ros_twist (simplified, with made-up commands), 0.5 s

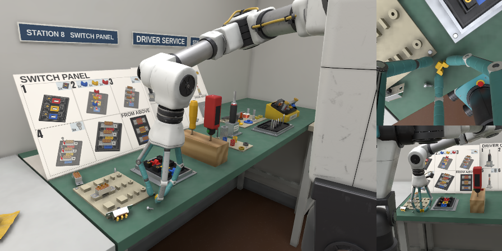R 397 -92 16, 13 4 -99, -96 -25 -14, 24, tips 0 -18 200, 17 10 200, -16 9 200. Camera 32 340 377, 52 -80 -30, -83 -55 4

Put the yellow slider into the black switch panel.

twist: {linear: {x: 0.001, y: 0.002, z: 0.025}, angular: {x: 0.00, y: 0.00, z: 0.00}}
gripper: {position: 0.021}
thumb: {thumb_x: 0.000, thumb_y: 0.000, thumb_z: 0.000}
index: {index_x: -0.004, index_y: -0.002, index_z: -0.001}
middle: {middle_x: 0.003, middle_y: 0.000, middle_z: -0.002}
